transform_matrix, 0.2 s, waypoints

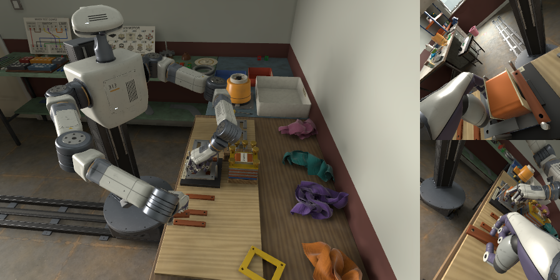R 636 -227 102, 0 0 -100, -55 84 0, 5, tips 16 35 106, 18 65 108, 6 45 63, -11 43 56, -22 42 51. L 543 19 77, -1 0 -100, 75 67 -1, 22, tips 13 -29 123, 23 -64 124, 6 -68 125, -10 -42 56, -22 -41 51. Base. Camera 1062 -536 807, -51 61 -61, 77 63 -2
right matrix: -0.837 -0.547 -0.002 0.636 -0.547 0.837 -0.005 -0.227 0.004 -0.003 -1.000 0.102; gripper: 0.005; thumb: 0.016 0.035 0.106; index: 0.018 0.065 0.108; middle: 0.006 0.045 0.063; ring: -0.011 0.043 0.056; little: -0.022 0.042 0.051
left matrix: -0.666 0.746 -0.014 0.543 0.746 0.666 -0.002 0.019 0.007 -0.012 -1.000 0.077; gripper: 0.022; thumb: 0.013 -0.029 0.123; index: 0.023 -0.064 0.124; middle: 0.006 -0.068 0.125; ring: -0.010 -0.042 0.056; little: -0.022 -0.041 0.051
base: 0.000 0.000 0.000

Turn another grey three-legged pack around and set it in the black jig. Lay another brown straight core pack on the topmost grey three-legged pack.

right matrix: -0.844 -0.536 0.000 0.635 -0.536 0.844 -0.006 -0.227 0.003 -0.005 -1.000 0.103; gripper: 0.000; thumb: 0.019 0.052 0.094; index: 0.022 0.046 0.097; ring: -0.010 0.042 0.056; little: -0.021 0.041 0.051
left matrix: -0.665 0.747 -0.011 0.543 0.747 0.665 -0.004 0.019 0.005 -0.011 -1.000 0.076; gripper: 0.008; thumb: 0.017 -0.049 0.117; index: 0.022 -0.057 0.122; middle: 0.005 -0.058 0.121; ring: -0.010 -0.042 0.057; little: -0.021 -0.041 0.052
